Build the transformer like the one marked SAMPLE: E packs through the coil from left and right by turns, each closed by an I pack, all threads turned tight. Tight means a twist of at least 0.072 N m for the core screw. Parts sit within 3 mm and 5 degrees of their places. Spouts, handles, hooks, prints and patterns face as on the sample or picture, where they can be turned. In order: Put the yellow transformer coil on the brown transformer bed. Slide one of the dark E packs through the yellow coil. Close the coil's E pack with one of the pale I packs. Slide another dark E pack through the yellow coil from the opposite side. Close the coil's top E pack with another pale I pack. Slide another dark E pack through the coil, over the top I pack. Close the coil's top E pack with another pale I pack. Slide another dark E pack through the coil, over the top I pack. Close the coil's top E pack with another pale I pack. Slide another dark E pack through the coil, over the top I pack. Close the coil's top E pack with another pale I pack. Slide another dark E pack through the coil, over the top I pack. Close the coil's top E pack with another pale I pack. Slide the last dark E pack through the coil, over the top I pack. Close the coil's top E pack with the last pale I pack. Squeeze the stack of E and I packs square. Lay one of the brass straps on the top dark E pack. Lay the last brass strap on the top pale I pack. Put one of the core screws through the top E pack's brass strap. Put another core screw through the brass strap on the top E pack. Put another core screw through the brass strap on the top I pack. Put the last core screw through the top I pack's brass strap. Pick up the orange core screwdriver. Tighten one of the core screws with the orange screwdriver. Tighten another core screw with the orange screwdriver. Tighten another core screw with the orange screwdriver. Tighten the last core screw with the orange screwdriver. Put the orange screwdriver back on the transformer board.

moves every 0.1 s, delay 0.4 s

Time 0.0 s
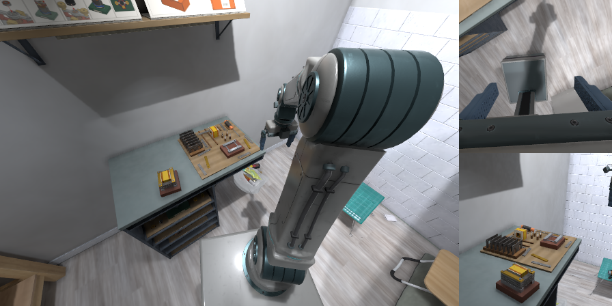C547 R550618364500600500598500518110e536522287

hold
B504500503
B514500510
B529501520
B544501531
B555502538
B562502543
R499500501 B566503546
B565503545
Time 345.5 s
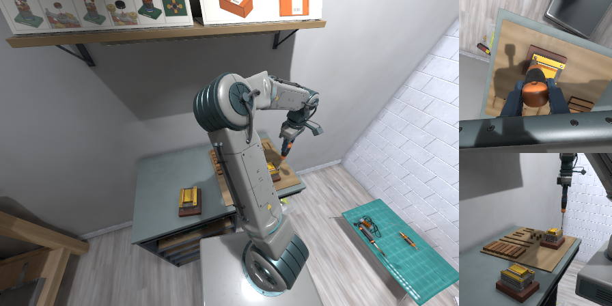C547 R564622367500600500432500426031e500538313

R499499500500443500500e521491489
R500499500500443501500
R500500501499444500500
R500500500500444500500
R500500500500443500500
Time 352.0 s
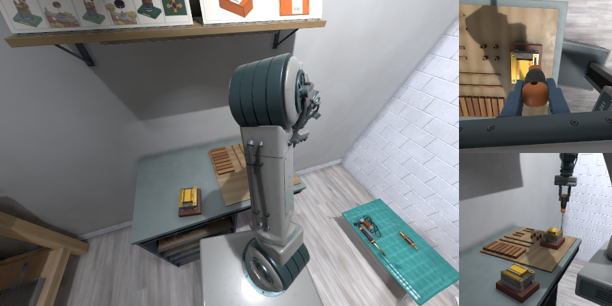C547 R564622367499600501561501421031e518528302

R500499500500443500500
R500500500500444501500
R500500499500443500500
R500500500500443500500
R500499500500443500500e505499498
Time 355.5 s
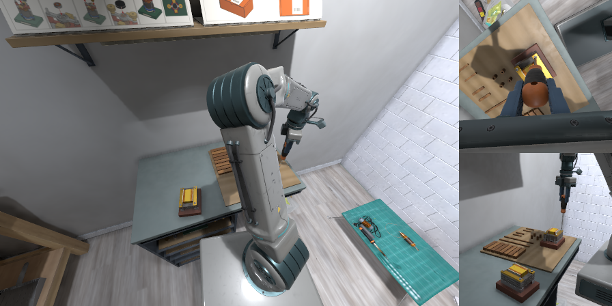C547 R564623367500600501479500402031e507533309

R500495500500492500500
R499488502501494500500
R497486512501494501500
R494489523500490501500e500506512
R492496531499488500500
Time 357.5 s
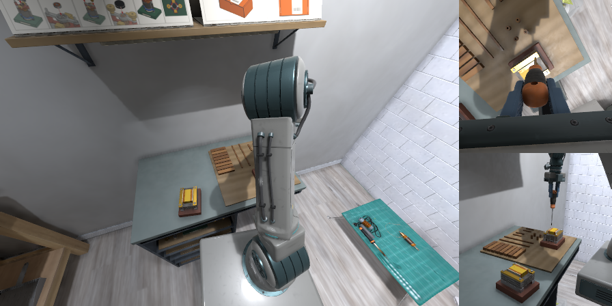C547 R560619382498600500600502491031e521531311

R500500500500442500500e508498497
R500500500500442500500
R500500500500442500500
R501499500501443500500
R500499500501443500500
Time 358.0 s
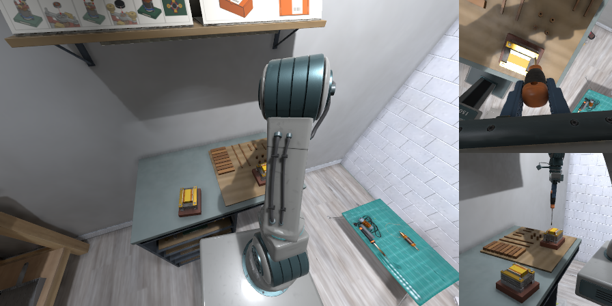C547 R560618382499600500561501579031e527529308

R499499500500446500500
R500500500500464500500
R500500500
hold
R500500499500500500500
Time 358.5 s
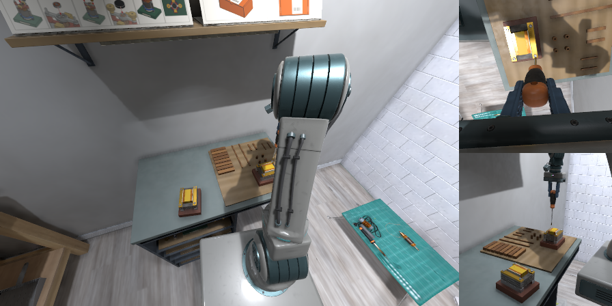C547 R560618382500600500459500591031e532528306

R500500500
hold
R500501500
R499504499
R499505499
hold
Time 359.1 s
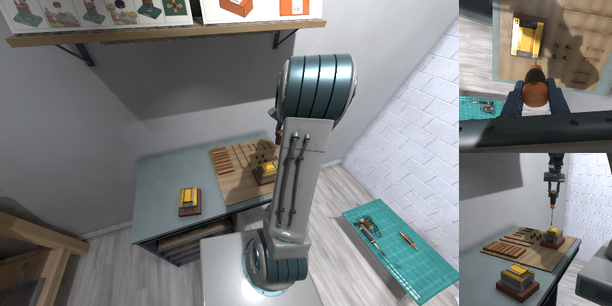C547 R560618382499600500447500585031e533528306

hold
hold
R500500500
R500501500
R500503500
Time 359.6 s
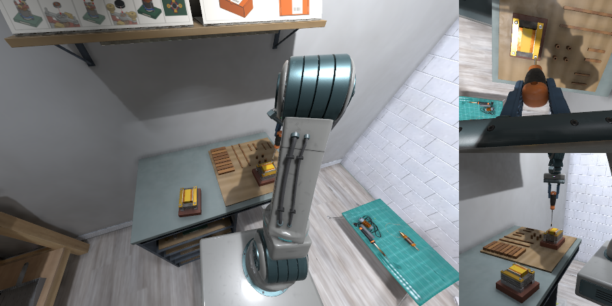C547 R560620382499600500447500585031e533528306

R500504500
R500505500
R500505500e496501503
hold
hold
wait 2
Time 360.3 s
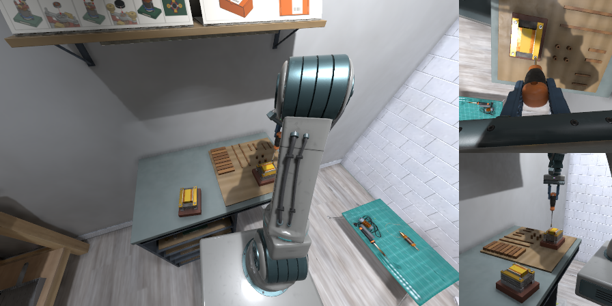C547 R560622382500600500447500585031e533528307

R499503499499522500500
R499503500499544500500
R499503499499557500500
R499502499499558500500
R500502499499558501500
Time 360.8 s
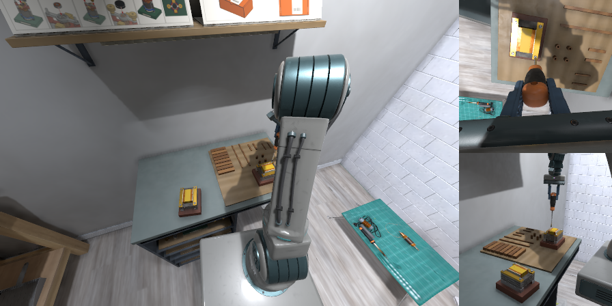C547 R560622382499600500448499586031e532529307

R500502500499558501500e488504507
R499502500499558501500
R498502500499558500500
R498502499499558500500
R499502499499559501500
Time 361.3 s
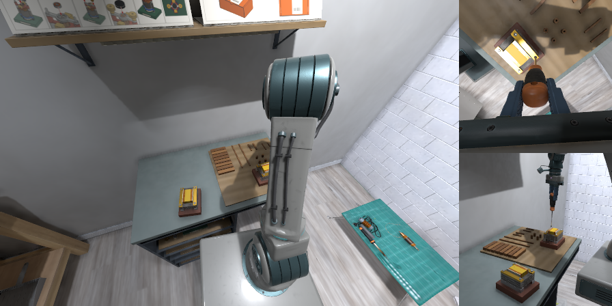C547 R560622382499600501541500591031e529529308

R499503499499559501500e485507508
R499503500499558501500
R498503500499558501500
R499503500499558501500e482508509
R499503499500559501500
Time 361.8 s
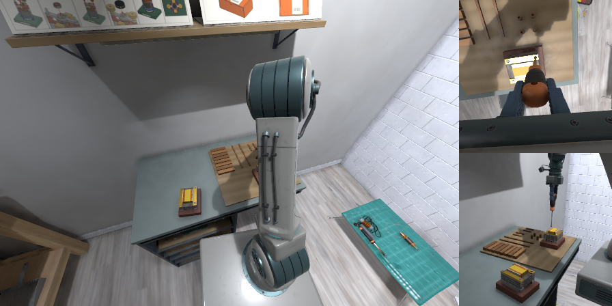C547 R559622382499600501599501514031e522531310

R498503500500559501500
R498503500500558501500e478513511
R499503500499558501500
R499503500500558501500
R499503500500558500500
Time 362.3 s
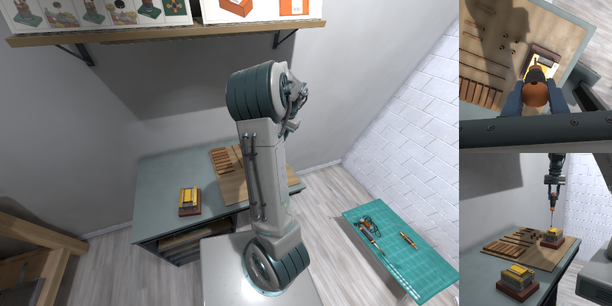C547 R559622382499600501557501418031e512535315

R499503500500558500500e477519514
R499503501499559500500
R499503501499559500500
R499503500500558500500
R500503500500558500500e479525515
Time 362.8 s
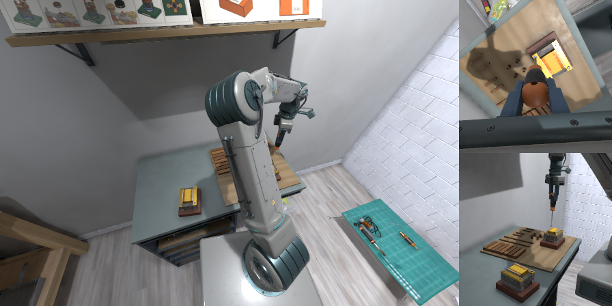C547 R559622382499600501472501404031e504540319

R499503500500555499500
R499503500499536499500
R500503500499515499500
hold
hold
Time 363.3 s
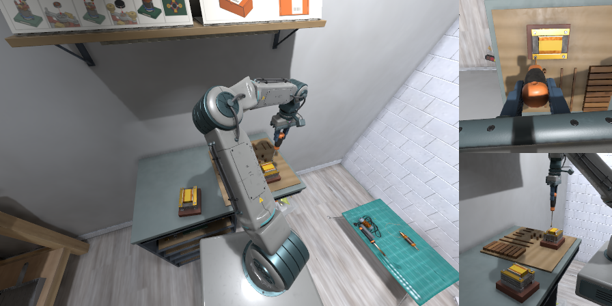C547 R559622383499600501402499481031e492553327

hold
R500500500
R501497500499497500500
R501497499499478500500
R501498499500457500500
R500500499501445500500e515478486
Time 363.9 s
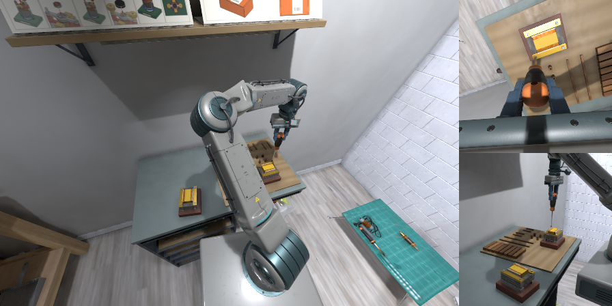C547 R559622383500600501400500495031e491555328

R500500500500443501500
R499500500500443500500
R500499500500443500500
R499499500500443501500e520482488
R500499500500444501500
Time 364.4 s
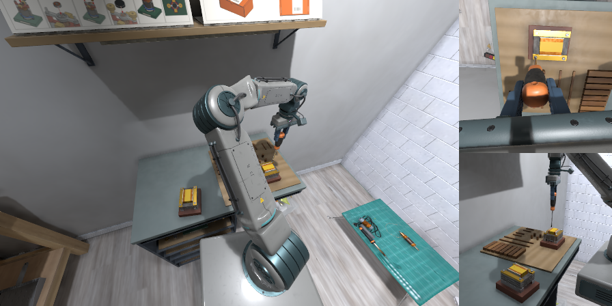C547 R559621382500600501414500449031e495549325

R500500501500443500500
R500500500501443500500
R500499500500443501500e519489490
R500499500500443501500
R500500500500443501500
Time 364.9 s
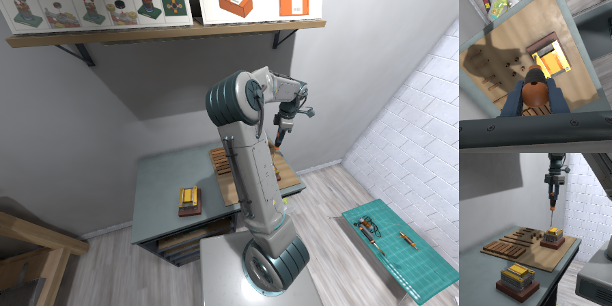C547 R559622382499600500506500400031e508538317

R499500500501443500500
R499500500501443500500e515494494
R499500500500443501500
R500500500500443501500
R500500500500443501500
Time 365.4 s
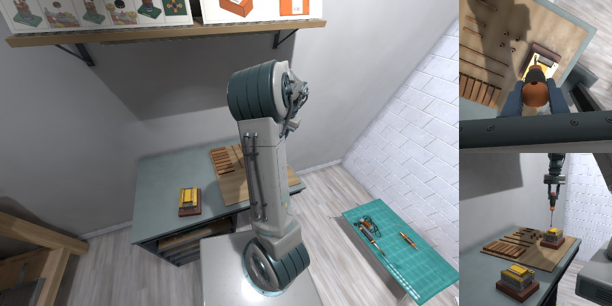C547 R559621382499600500582501442031e516533313

R500500499501443500500
R500500499500443500500
R500500500500443500500e508498497
R501500500500443500500
R501500500500443499500
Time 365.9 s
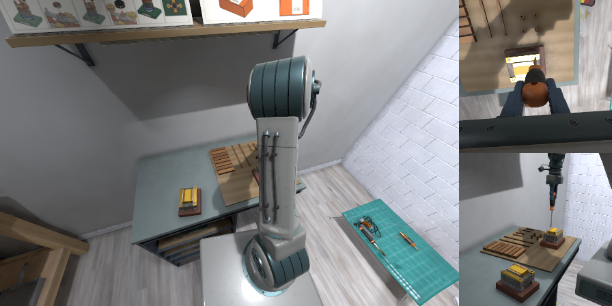C547 R559621382498600500593502537031e523530310

R501500499500447499500
R500502499500465500500
R500504500500489500500
R499504500499520500500
R499503500499543501500
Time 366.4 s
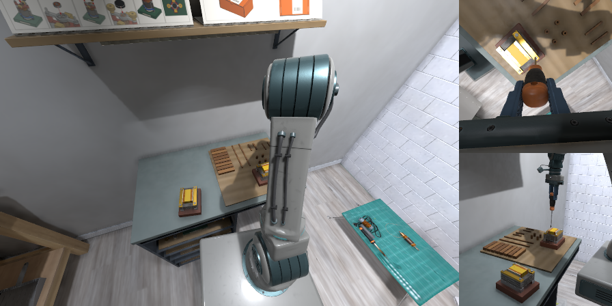C547 R559621382499600500510500599031e530529308

R499503499499555501500e487504506
R499503499499558501500
R498503500499558501500
R499503500499558501500
R499503500499558501500
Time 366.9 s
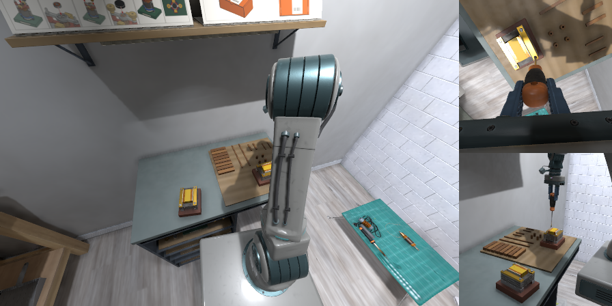C547 R559622382500600500517500599031e529529308

R499503500499559501500
R498503500499558501500e484506508
R498503500499558501500
R498503500499558501500
R498503500500559501500
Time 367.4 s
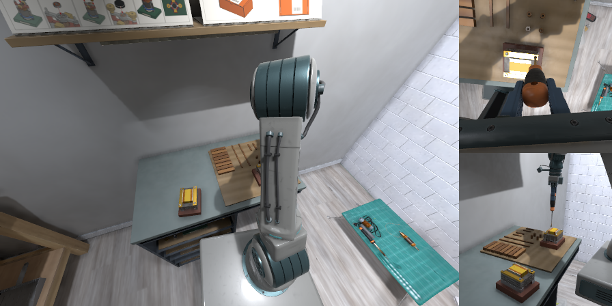C547 R559622382499600501591501540031e523530310

R499503499500559501500e481510509
R499503500500558501500
R499503500500558501500
R499503500500558501500e478514513
R499503500500559501500
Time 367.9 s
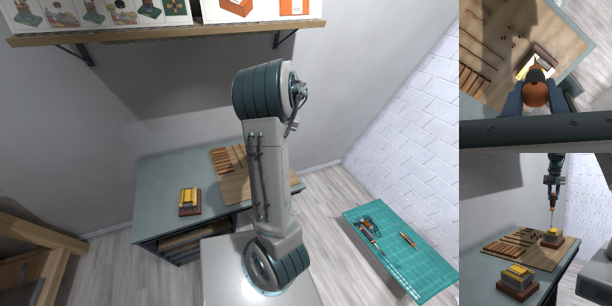C547 R559622382499600501578501437031e514534314

R498503501499559500500
R498503501499558500500
R499503500500558500500e478521514
R500503500500558500500
R500503500500559500500
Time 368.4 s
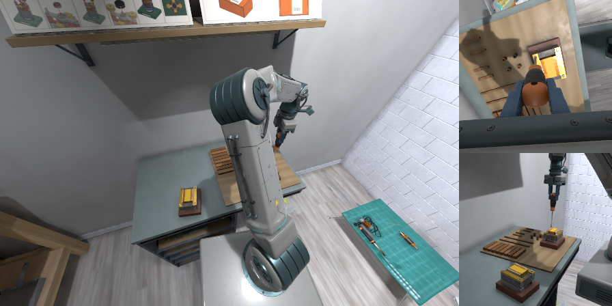C547 R559622382499600501489501401031e503541319

R499503500499558500500
R499503500499555500500e481526516
R499503500499536500500
R499503500499516499500
hold
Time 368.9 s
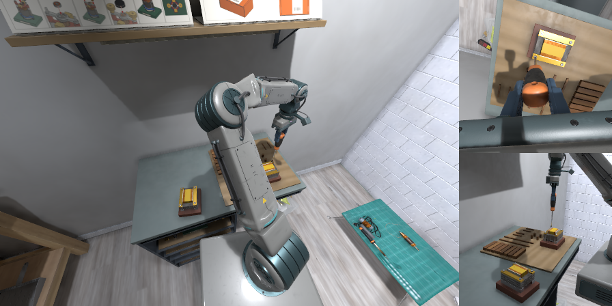C547 R559622382499600501416500446031e496548325

hold
hold
R500500500
R501497500499497500500
R501497500499478500500
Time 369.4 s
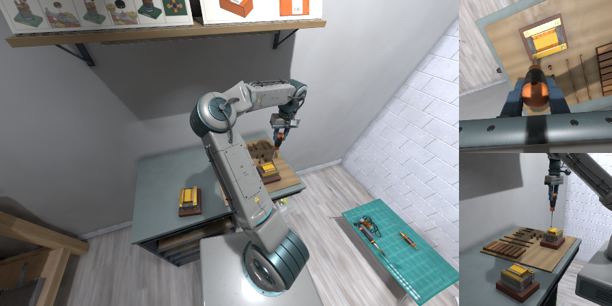C547 R559622383500600501400500495031e491555329

R501498499500458500500
R500499499500446500500
R500500500500443501500e517478486
R500500500500443501500
R500500500501443501500
R499499500501443500500
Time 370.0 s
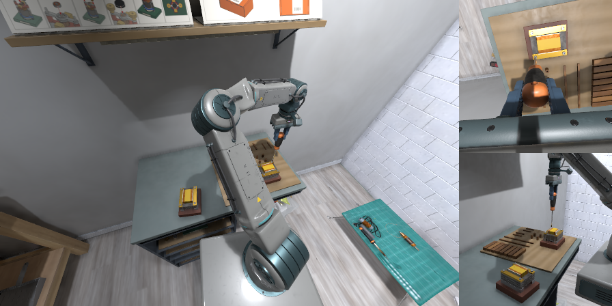C547 R559621382500600500406500467031e494551326

R499499500500443500500e520484488
R499499500500443500500
R500500500500443501500
R500499500500443501500e520489491
R500499500500443501500
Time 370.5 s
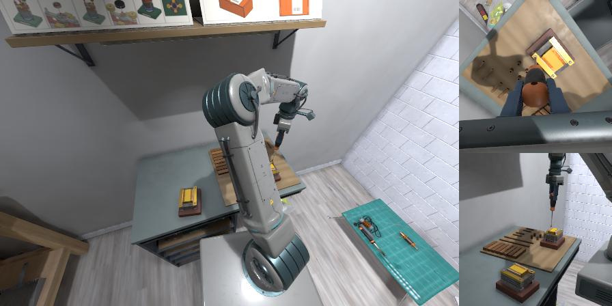C547 R559622382499600501476501403031e503541319

R500500500500443500500
R500500500501443500500
R500500500501443501500
R500499500500443501500e513495495
R500500500500443500500
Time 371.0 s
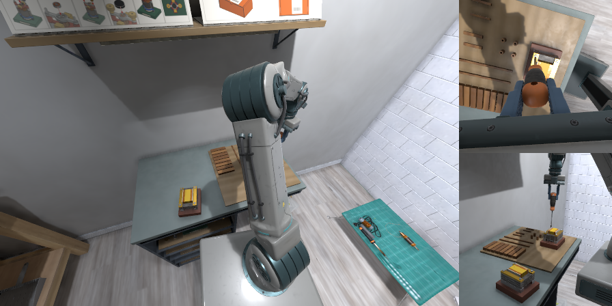C547 R559621382498600500568501427031e513534314

R500500500500443500500
R500500500501443500500
R501500500500443500500
R500500500500443500500
R500500500500443500500e508498497
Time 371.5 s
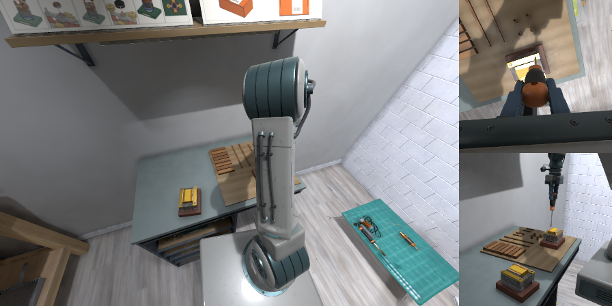C547 R559621382498600500598502518031e522531311

R501500499500443500500
R501500499500447500500
R500502499500465500500
R500505499500489500500
R499505499499519500500
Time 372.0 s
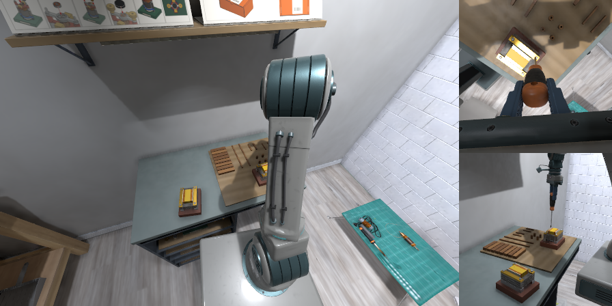C547 R559621382499600500539501592031e528529309

R498503500499543500500
R499502500499555501500
R499502500499558501500e487505507
R499503500499558501500
R498503500499558501500
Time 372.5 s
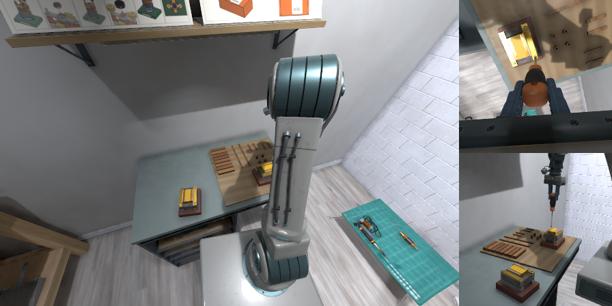C547 R560622382500600501499499600031e530529308

R499503499499558501500
R499503500499559501500
R499503500499559501500e484506508
R498503500499558501500
R498503500500558501500
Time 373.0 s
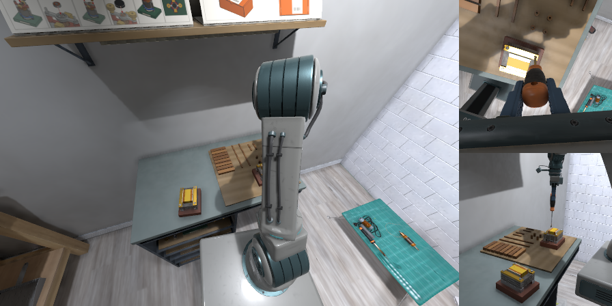C547 R560622382500600500582500558031e524530310

R498503500500558501500e481508509
R499503500500559501500
R499503500500559501500
R499503500500558501500
R499503500500558501500e478515512
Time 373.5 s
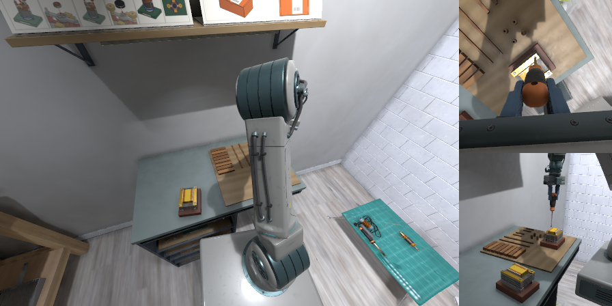C547 R559622382499600500593501463031e517533313

R499503501500558500500
R498503501499559500500
R499503501500559500500
R500503500500558500500e478521515
R499503500500558500500
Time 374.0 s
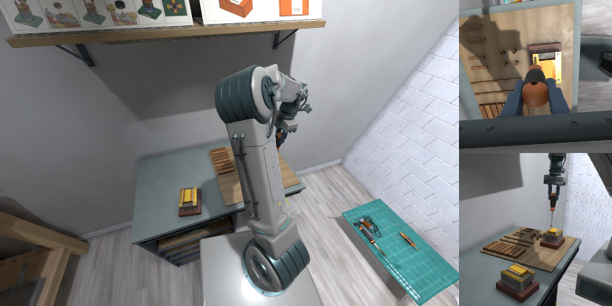C547 R559622382499600501520501402031e508538317

R499503500499558499500
R499503500499558499500
R500503500499555500500e483526516
R500503500499537500500
hold
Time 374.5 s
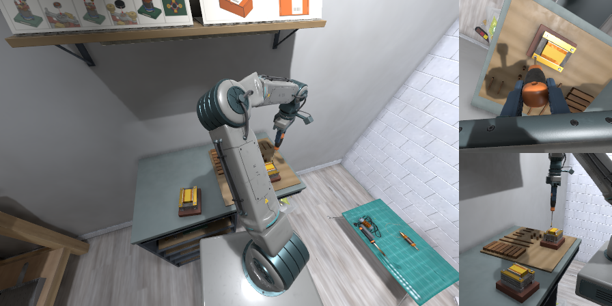C547 R559622382499600501428500430031e497547323

hold
hold
R500500500499501500500
R500497500499497500500
R500497499499479500500
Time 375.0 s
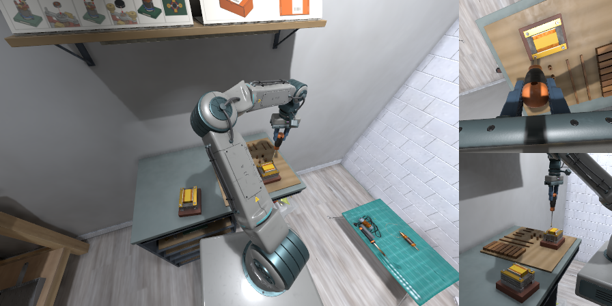C547 R559622383499600501400499494031e491555329

R500498499500458500500
R500499499500446500500e515478487
R500500500500443500500
R500500501500443501500
R500499500500443501500e520480487
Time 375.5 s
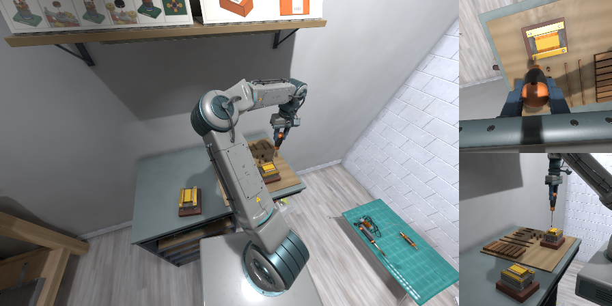C547 R559621382500600500403500476031e492554328

R500499500500443501500
R499499500500443500500
R500499500501443500500
R500499500501443501500e520487489
R500500500500443501500
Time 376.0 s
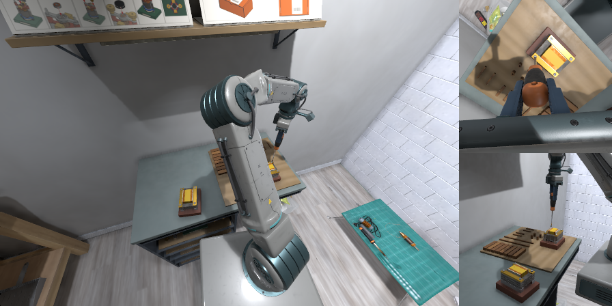C547 R559622382499600500467500406031e501543321

R499500500500443500500
R500500500500443500500
R501500499500443500500
R500500500500443500500e515494494
R500499500500443500500
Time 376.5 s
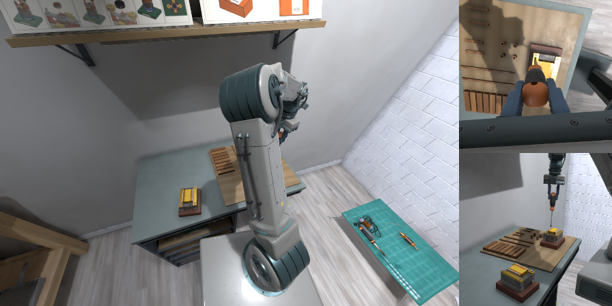C547 R559622382498600500561501421031e511536315

R500500500500443500500
R500500500500443500500
R500500500500443500500
R500500500500443500500e510497496
R501500500500443500500
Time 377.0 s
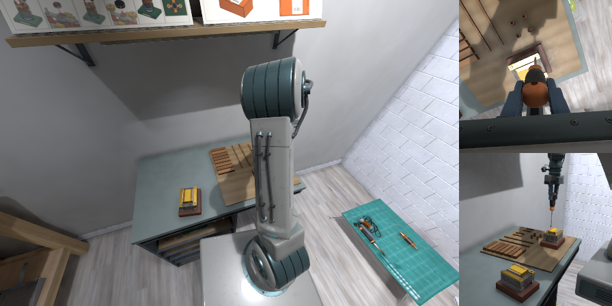C547 R559622382499600500600501508031e520532311

R501500500500443500500
R501500500501443500500
R500500500501447500500
R500502500500465500500
R500504500500489500500
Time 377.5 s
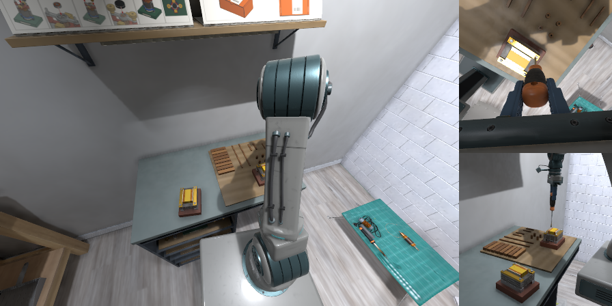C547 R559622382499600499548501588031e527530309

R500504500500519501500e493503504
R499503499499543501500
R498503500499555501500
R498503500499558500500
R499503499499558501500
